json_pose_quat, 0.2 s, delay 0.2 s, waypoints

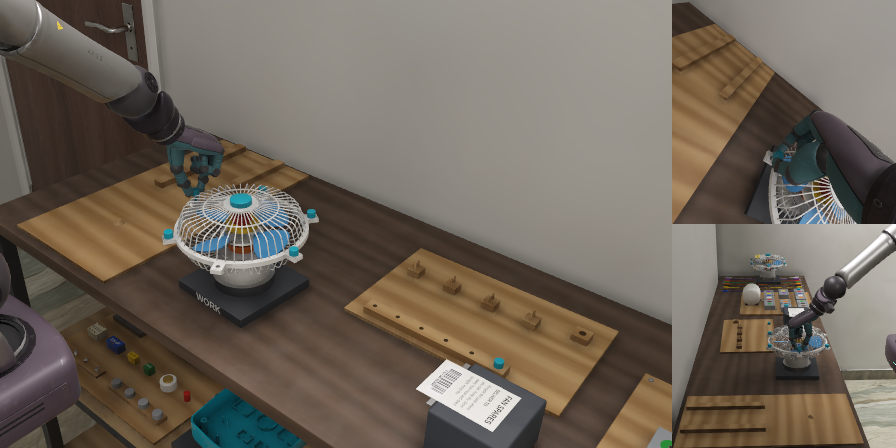R 500 79 156, 0 0 -100, 100 -5 0, 3, tips 16 34 124, 16 58 125, 6 45 63, -10 43 56, -22 41 51. Base. Camera -213 -782 751, 68 52 -52, 63 -78 3
{"arm": {"position": [0.500, 0.079, 0.156], "rotation": [0.001, 0.723, 0.691, -0.002], "gripper": 0.003, "thumb": [0.016, 0.034, 0.124], "index": [0.016, 0.058, 0.125], "middle": [0.006, 0.045, 0.063], "ring": [-0.010, 0.043, 0.056], "little": [-0.022, 0.041, 0.051]}, "base": [0.000, 0.000, 0.000]}

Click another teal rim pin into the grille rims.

{"arm": {"position": [0.500, 0.079, 0.152], "rotation": [0.001, 0.718, 0.696, -0.001], "gripper": 0.000, "thumb": [0.016, 0.048, 0.120], "index": [0.018, 0.045, 0.120], "ring": [-0.011, 0.043, 0.056], "little": [-0.021, 0.040, 0.052]}}
